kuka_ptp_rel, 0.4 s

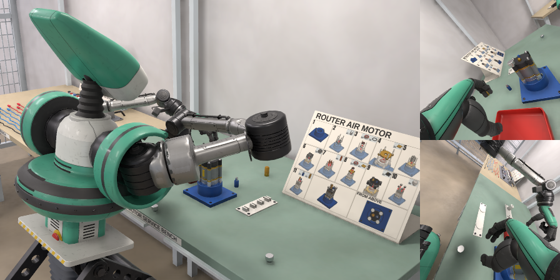R joints 116 40 -101 136 82 -48 30, 311 39 119, 1 -1 -100, 31 95 -1, 34, tips 15 22 125, 24 72 125, 6 72 125, -10 40 66, -22 39 60. L joints 77 58 -67 93 116 -50 -47, 567 144 122, 15 -31 -94, -37 86 -34, 68, tips 15 -5 125, 24 -88 125, 6 -88 125, -10 -40 66, -22 -39 60. Torso joints 227. Base. Camera -512 -1039 722, 64 68 -34, 73 -68 1

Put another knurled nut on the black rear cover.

R: PTP_REL {A1 -8.78, A2 -1.82, A3 -0.29, A4 -4.39, A5 16.90, A6 1.81, A7 -41.87}
R: GRIP(34.8)
L: PTP_REL {A1 -0.04, A2 -0.05, A3 -0.02, A4 -0.07, A5 0.00, A6 0.01, A7 -0.05}
L: GRIP(68.2)
